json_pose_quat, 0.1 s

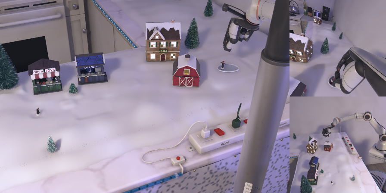R 792 344 112, -2 31 -95, 99 16 3, 0, tips 24 50 154, 26 80 157, 9 63 91, -14 60 82, -31 58 74. Camera -581 173 824, 76 29 -58, 36 -93 0
{"arm": {"position": [0.792, 0.344, 0.112], "rotation": [0.109, -0.636, -0.755, -0.113], "gripper": 0.000, "thumb": [0.024, 0.050, 0.154], "index": [0.026, 0.080, 0.157], "middle": [0.009, 0.063, 0.091], "ring": [-0.014, 0.060, 0.082], "little": [-0.031, 0.058, 0.074]}}

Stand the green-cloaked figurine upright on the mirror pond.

{"arm": {"position": [0.807, 0.316, 0.080], "rotation": [0.107, -0.647, -0.747, -0.109], "thumb": [0.025, 0.054, 0.153], "index": [0.026, 0.077, 0.155], "ring": [-0.014, 0.060, 0.081], "little": [-0.030, 0.058, 0.074]}}
